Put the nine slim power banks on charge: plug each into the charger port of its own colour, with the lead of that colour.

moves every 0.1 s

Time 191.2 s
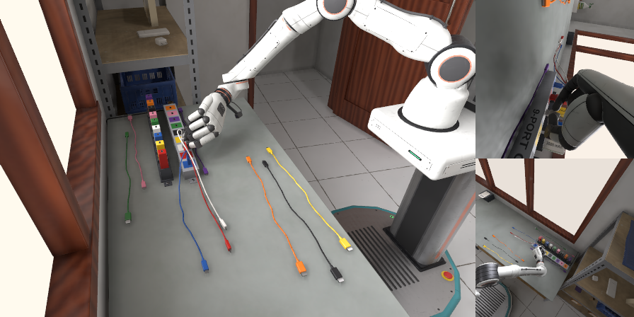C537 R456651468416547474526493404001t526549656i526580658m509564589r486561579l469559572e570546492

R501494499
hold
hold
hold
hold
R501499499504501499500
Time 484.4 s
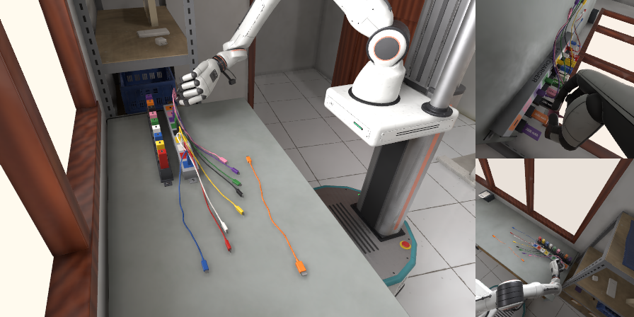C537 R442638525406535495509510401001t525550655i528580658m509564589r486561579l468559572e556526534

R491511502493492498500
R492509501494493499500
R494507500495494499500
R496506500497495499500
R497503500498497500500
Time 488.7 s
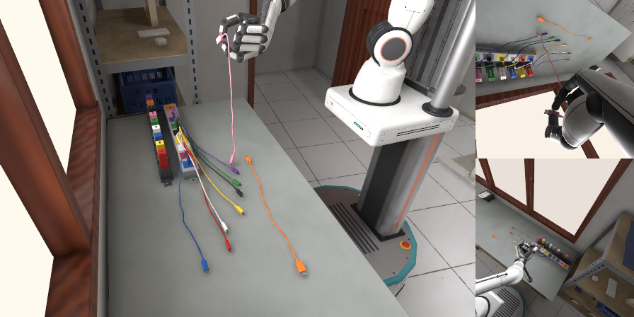C537 R490571478403507477522567429001t525550655i528580658m509564589r486561579l468559572e637493502

R514489480
R513491482
R512494485
R510495486
R508496488
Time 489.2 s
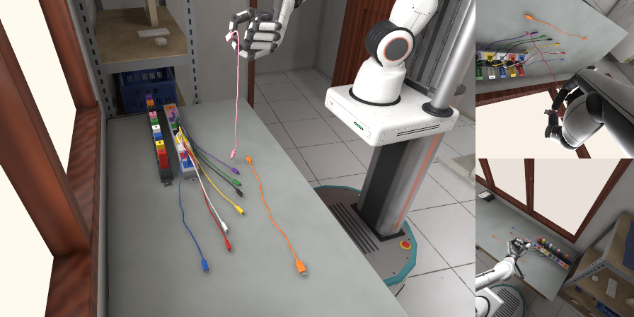C537 R496566469403507477521568430001t525550655i528580658m509564589r486561579l468559572e647496504

R507497490
R506498493
R504498495500499500500
R503499496
R502499497
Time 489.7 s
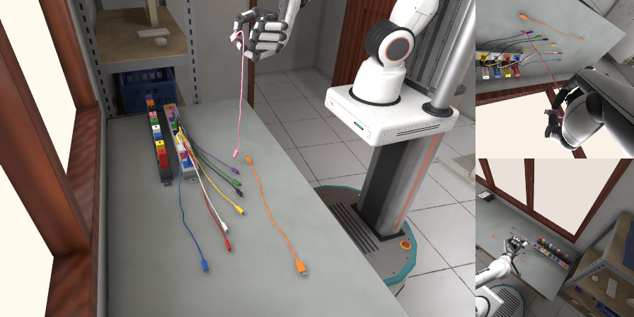C537 R499565464403507476522568430001t525550655i528580658m509564589r486561579l468559572e650497506

hold
hold
hold
hold
hold
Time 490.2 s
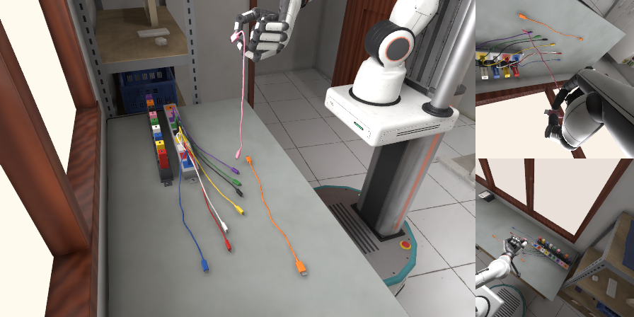C537 R499565464403507476522568430001t525550655i528580658m509564589r486561579l468559572e651497506

R499500502
hold
R499500501
hold
hold
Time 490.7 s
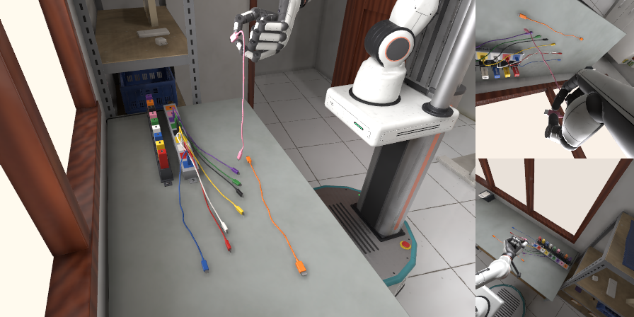C537 R499565464403507476522568430001t525550655i528580658m509564589r486561579l468559572e650497506

hold
hold
hold
hold
hold
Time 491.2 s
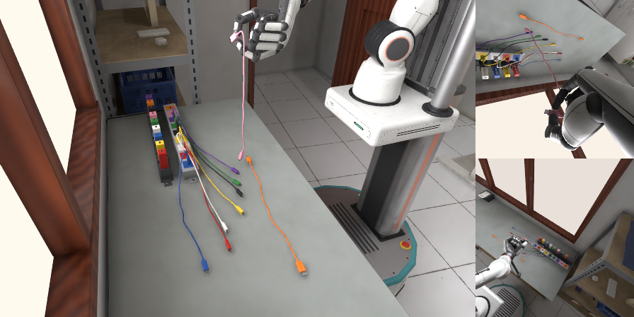C537 R499565464403507476522568430001t525550655i528580658m509564589r486561579l468559572e650497506

hold
hold
hold
hold
hold
hold
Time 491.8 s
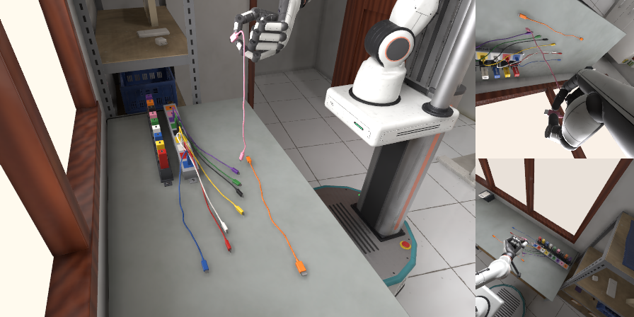C537 R499565464403507476522568430001t525550655i528580658m509564589r486561579l468559572e650497506

hold
hold
R500501501
R500502502
R499504503500499499500
R498505504
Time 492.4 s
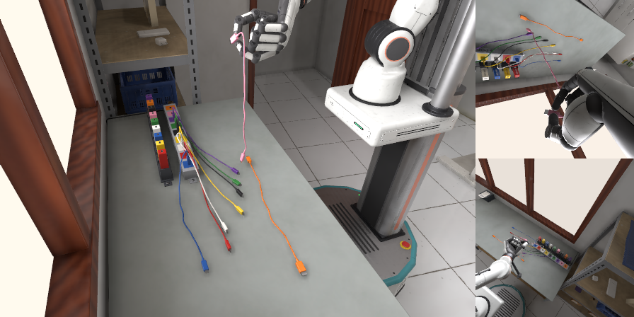C537 R499567465403508475523568430001t525550655i528580658m509564589r486561579l468559572e650497506

R497507506
R497508509499500499500
R496508512
R495509514
R494510516
